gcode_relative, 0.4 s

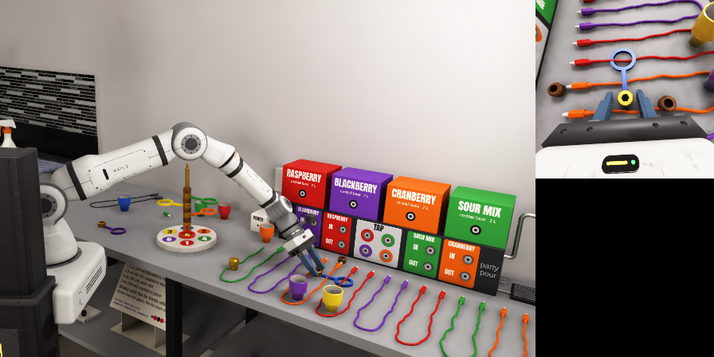R 207 -755 880, -36 -56 -74, -84 54 0, 41. Base. Camera -1110 -522 1518, 97 -5 -26, -4 -100 5

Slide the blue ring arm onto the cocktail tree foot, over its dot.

G91 G1 X-0.8 Y0.2 Z-1.0 A0.0 B0.0 C0.0 S1.4
